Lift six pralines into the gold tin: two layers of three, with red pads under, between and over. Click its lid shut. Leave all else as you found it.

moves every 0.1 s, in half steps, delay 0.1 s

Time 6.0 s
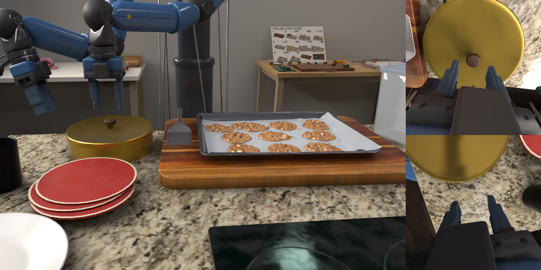C521 R400562462532594489507486401050e424525533 L440560465500600500400500493050e497496520

hold
hold
R504524502505500496500
R509548505509500492500
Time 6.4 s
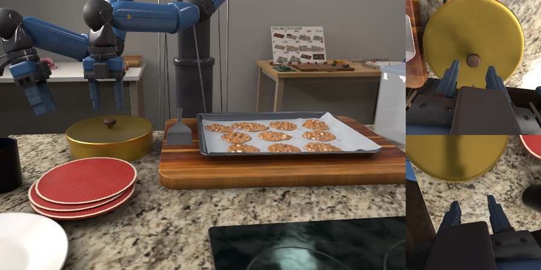C521 R401564461533594490507487401050e424525533 L440560465500600500400500493050e497496520

R513564507512500490500
R515570506514500489500
R519566505512500490500
R522556505509500492500
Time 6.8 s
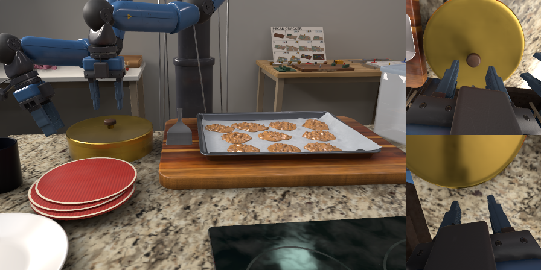C521 R403577462540592499506496400050e424525531 L440560465500600500400500493050e497496520

R529536504506500495500
R537518504 L503500500
R538506503 L510504502
R539502504 L519510505
